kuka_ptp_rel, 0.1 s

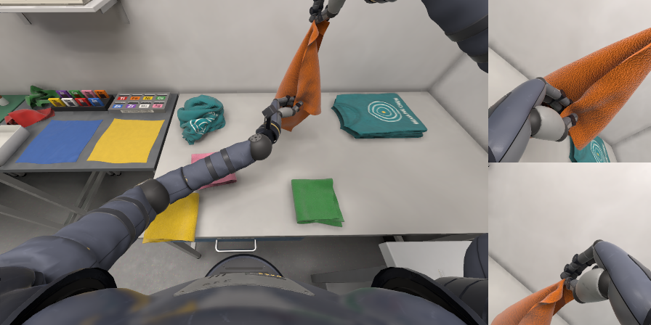R joints 95 50 -67 107 56 -65 45, 627 -170 1272, 48 13 -87, 84 23 50, 0, tips 12 48 121, 22 54 125, 5 59 127, -12 49 122, -28 50 109. L joints 44 6 -66 89 -31 -40 159, 603 -181 1053, 38 -92 -3, -92 -38 0, 0, tips 18 -47 121, 21 -61 126, 4 -54 124, -12 -51 122, -28 -53 109. Torso joints 729. Base. Head 0 56. Camera 121 0 1428, 56 0 -83, 0 -100 0

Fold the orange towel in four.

L: SET_middle({middle_x 0.2, middle_y 1.6, middle_z -0.4})
L: SET_little({little_x -0.7, little_y 1.3, little_z 0.0})
